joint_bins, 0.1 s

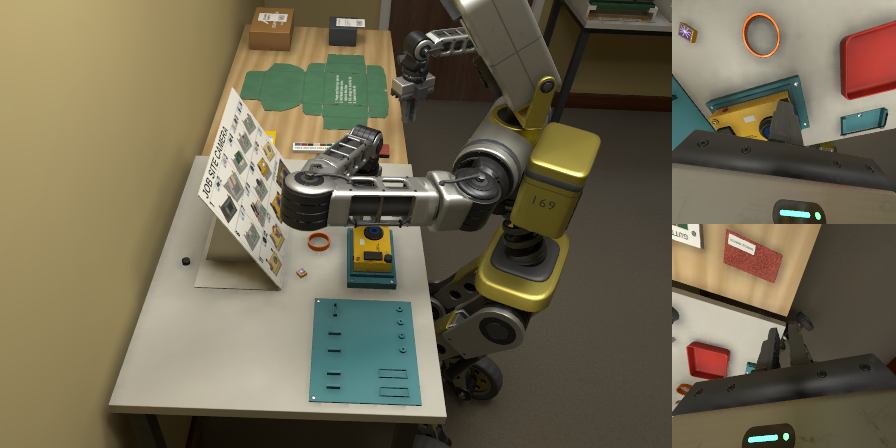R joints 94 69 -90 123 -86 93 -96, 358 -272 123, 0 0 -100, -50 -87 0, 14. L joints 100 44 -105 133 90 -79 87, 304 132 81, 1 0 -100, -2 -100 0, 0. Torso joints 377. Base. Camera -104 1038 942, 34 -66 -67, -87 -49 4

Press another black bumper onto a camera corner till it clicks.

128 128 128 129 128 128 128 32 128 128 128 129 128 128 129 12 128 128 128 128
